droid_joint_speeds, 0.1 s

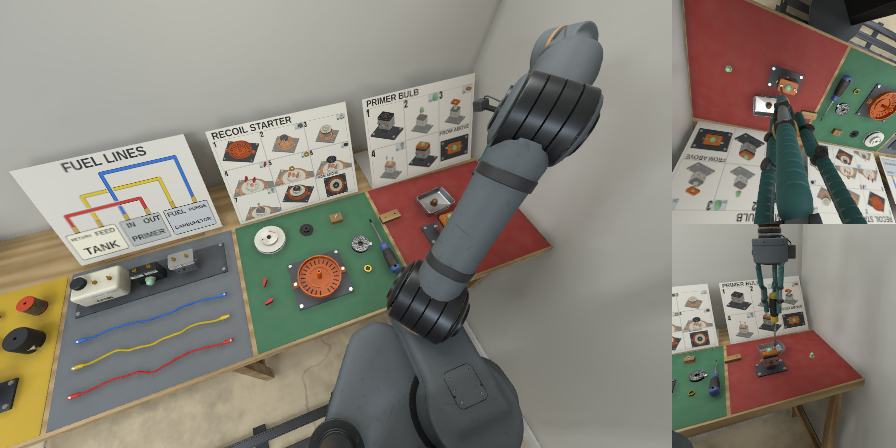R joints -39 53 29 74 -28 92 39, 573 -3 249, -1 0 -100, -99 -16 1, 32. Torso joints 831. Camera 6 191 772, 51 18 -84, 33 -94 0

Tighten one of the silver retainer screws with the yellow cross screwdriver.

[0.32, -0.42, -0.02, 0.06, -0.04, 0.06, -2.17, 0.88, -0.001]
